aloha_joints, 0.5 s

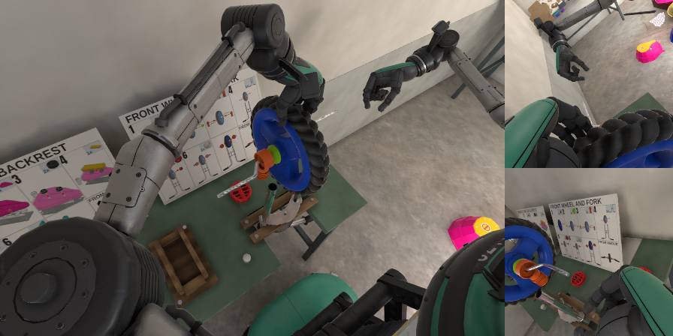R joints 20 42 2 75 98 -96 3, 429 -305 308, -48 75 -45, 88 40 -27, 8, tips 15 30 125, 15 64 126, 6 44 75, -10 40 66, -21 39 60. L joints 89 32 -83 93 108 -65 -33, 443 -22 412, -1 2 -100, 2 100 2, 44, tips 15 -17 124, 21 -75 126, 5 -76 125, -12 -75 122, -28 -71 109. Torso joints 395. Base. Camera 191 276 804, 42 -34 -84, -56 -83 5
[1.556, 0.554, -1.454, 1.622, 1.889, -1.137, -0.580, 0.46, 0.015, -0.017, 0.124, 0.021, -0.075, 0.126, 0.005, -0.076, 0.125, -0.012, -0.075, 0.122, -0.028, -0.071, 0.109, 0.346, 0.735, 0.028, 1.307, 1.711, -1.674, 0.051, 0.09, 0.015, 0.030, 0.125, 0.015, 0.064, 0.126, 0.006, 0.044, 0.075, -0.010, 0.040, 0.066, -0.021, 0.039, 0.060, 0.395, 0.000, 0.000, 0.000]

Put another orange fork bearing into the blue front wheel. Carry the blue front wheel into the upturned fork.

[1.558, 0.550, -1.453, 1.619, 1.889, -1.139, -0.577, 0.30, 0.018, -0.064, 0.105, 0.020, -0.048, 0.118, 0.005, -0.060, 0.120, -0.012, -0.069, 0.121, -0.028, -0.071, 0.109, 0.343, 0.735, 0.029, 1.310, 1.711, -1.673, 0.054, 0.09, 0.015, 0.031, 0.125, 0.015, 0.064, 0.126, 0.006, 0.044, 0.075, -0.010, 0.040, 0.066, -0.021, 0.039, 0.060, 0.395, 0.000, 0.000, 0.000]
